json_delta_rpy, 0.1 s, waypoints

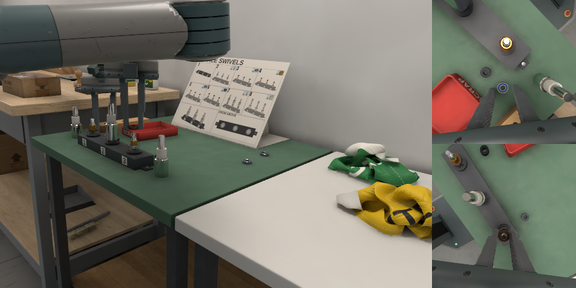R 502 -124 107, 0 0 -100, 80 -60 0, 26. L 553 155 35, 0 0 -100, -81 58 0, 40. Base. Camera 47 -940 323, 65 71 -28, 74 -67 4

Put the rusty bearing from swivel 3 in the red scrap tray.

{"right": {"position": {"x": 49.5, "y": 66.9, "z": -6.2}, "rotation": {"roll": 0.0, "pitch": -0.3, "yaw": -10.9}, "grip": 0.00}, "left": {"position": {"x": -1.8, "y": 39.7, "z": 42.5}}, "base": {"forward": 0.3, "left": -0.8, "turn_left": 0.0}}
